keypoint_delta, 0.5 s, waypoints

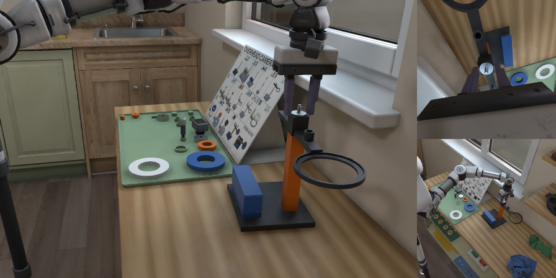R 184 243 740, -1 100 0, -99 -1 -11, 35. Base. Camera 492, 0 39 92, 100 -1 0

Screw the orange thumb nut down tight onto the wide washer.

R493477511505500501496500499 B500500500
